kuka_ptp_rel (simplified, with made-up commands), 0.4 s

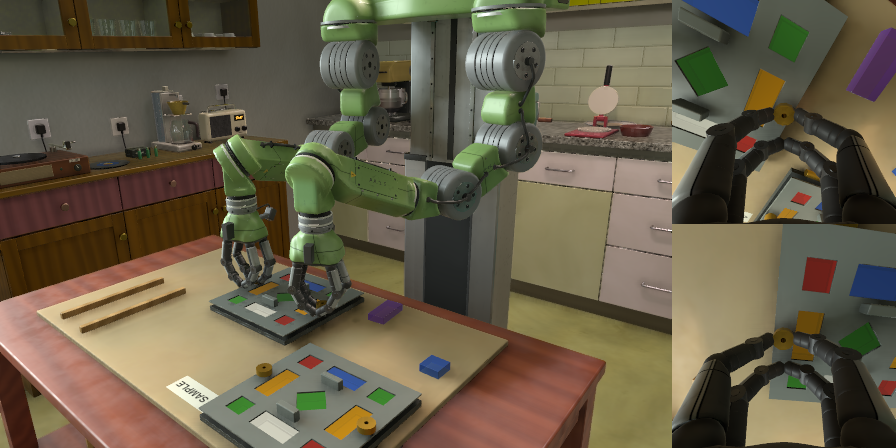R joints -7 -23 88 38 47 -129 -44, 486 -145 50, 0 0 -100, -13 99 0, 17, tips 18 -17 146, 18 17 146, -18 6 143, -18 -6 142. L joints -19 -8 59 61 59 -146 13, 486 55 50, 0 0 -100, -42 91 0, 17, tips 19 16 146, 18 -17 146, -18 -6 142, -18 7 142. Torso joints 653. Base. Camera 1101 660 480, -71 -64 -30, -66 75 -3

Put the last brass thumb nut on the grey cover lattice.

R: PTP_REL {A1 1.87, A2 -4.31, A3 8.09, A4 -7.10, A5 -3.46, A6 5.53, A7 45.44}
R: GRIP(2.8)
L: PTP_REL {A1 -1.97, A2 4.04, A3 -7.93, A4 6.08, A5 3.81, A6 -4.65, A7 -44.99}
L: GRIP(2.4)
